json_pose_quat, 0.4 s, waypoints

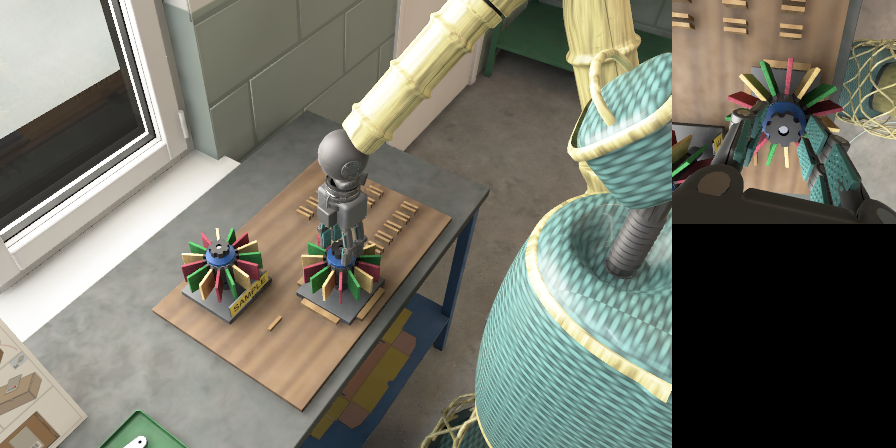R 511 40 156, 0 0 -100, -98 18 0, 48. Camera 59 681 1046, 40 -56 -73, -81 -59 0
{"arm": {"position": [0.511, 0.040, 0.156], "rotation": [0.002, -0.640, 0.769, -0.001], "gripper": 0.048}}

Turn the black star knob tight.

{"arm": {"rotation": [0.003, -0.830, 0.558, -0.001]}}
